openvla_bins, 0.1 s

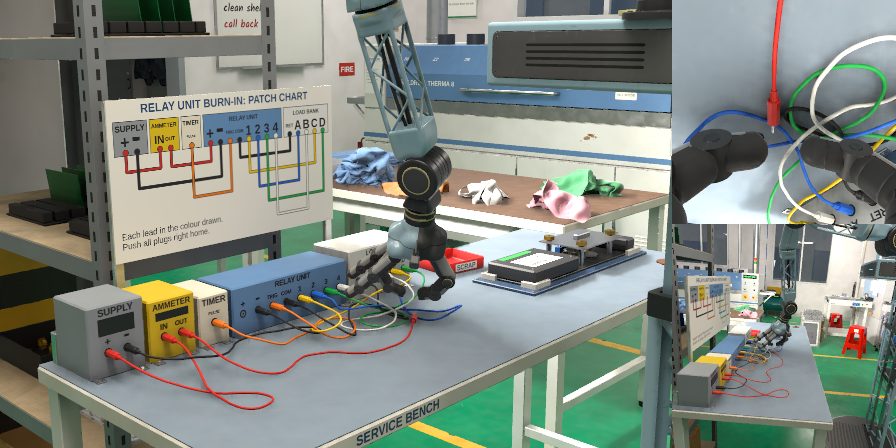R 150 142 1770, -5 86 51, -98 -14 14, 22, tips 0 -24 158, 30 119 162, 0 22 160, -30 124 157. Base. Camera 571, -1 -98 -21

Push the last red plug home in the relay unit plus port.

129 133 130 128 128 128 29 128 130 128 128 128 128 128 125 128 128 128 128 128 128 128
